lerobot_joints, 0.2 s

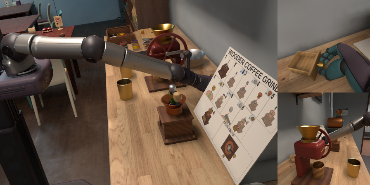R joints 24 93 44 37 -16 6 22, 876 -49 938, 42 60 -68, 82 -57 0, 15, tips 15 33 124, 23 63 125, 6 62 126, -9 41 58, -20 38 54. Torso joints 834. Base. Camera 459 -1157 1555, 6 88 -47, 98 -13 -12
{"j1.pos": 23.9, "j2.pos": 92.6, "j3.pos": 44.5, "j4.pos": 37.3, "j5.pos": -15.8, "j6.pos": 6.4, "j7.pos": 22.0, "grip.pos": 15, "thumb_x.pos": 15.2, "thumb_y.pos": 32.7, "thumb_z.pos": 124.2, "index_x.pos": 23.3, "index_y.pos": 62.7, "index_z.pos": 124.8, "middle_x.pos": 6.0, "middle_y.pos": 61.8, "middle_z.pos": 125.6, "ring_x.pos": -9.4, "ring_y.pos": 40.8, "ring_z.pos": 57.7, "little_x.pos": -20.3, "little_y.pos": 38.1, "little_z.pos": 53.9, "t1.pos": 833.7, "forward.pos": 0.0, "left.pos": 0.0, "turn_left.pos": 0.0}

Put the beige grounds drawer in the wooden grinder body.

{"j1.pos": 24.6, "j2.pos": 90.9, "j3.pos": 43.3, "j4.pos": 39.7, "j5.pos": -15.4, "j6.pos": 5.6, "j7.pos": 23.0, "grip.pos": 0, "thumb_x.pos": 18.1, "thumb_y.pos": 57.3, "thumb_z.pos": 115.0, "index_x.pos": 21.6, "index_y.pos": 51.6, "index_z.pos": 121.0, "middle_x.pos": 5.4, "middle_y.pos": 48.0, "middle_z.pos": 119.5, "ring_x.pos": -9.5, "ring_y.pos": 40.9, "ring_z.pos": 57.1, "little_x.pos": -20.2, "little_y.pos": 37.7, "little_z.pos": 53.9, "t1.pos": 833.8, "forward.pos": 0.0, "left.pos": -0.2, "turn_left.pos": 0.0}
